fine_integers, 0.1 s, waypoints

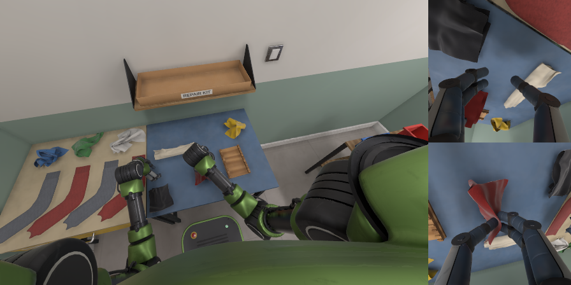R 426 -16 899, 12 27 -96, -19 95 24, 0, tips 0 -10 145, 12 4 147, -12 3 147. L 462 218 893, 9 -24 -97, 94 34 0, 38, tips 0 28 146, 12 -27 147, -12 -27 147. Base. Camera 99 -15 1669, 51 -12 -85, -23 -97 0
42645,-1580,89859,-2638,29553,3839,0,0,-1010,14524,1152,404,14664,-1151,324,14671,46233,21822,89269,16750,23900,-2178,3787,0,2812,14581,1152,-2682,14682,-1151,-2687,14680,0,0,0

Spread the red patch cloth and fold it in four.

43696,-1953,91912,-3717,28981,3856,0,0,1858,12811,1151,-1880,13377,-1151,-1929,13383,46239,21876,89280,16750,23900,-2176,3818,0,2840,14586,1151,-2720,14689,-1152,-2751,14670,0,0,0
